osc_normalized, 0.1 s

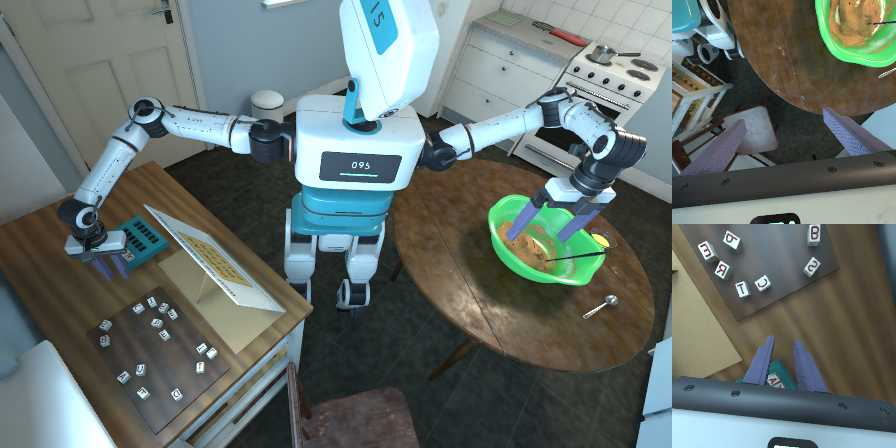R 236 -675 77, 3 1 -100, 16 -99 0, 32. L 337 424 430, 0 0 -100, 0 100 0, 128. Base. Camera 805 -179 1003, -64 14 -75, 7 99 12

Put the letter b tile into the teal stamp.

[0.150, 0.004, 0.000, -0.006, -0.008, -0.296, 0.50, 0.000, 0.000, 0.000, 0.000, 0.000, 0.000, -1.00, 0.000, 0.000, 0.000]
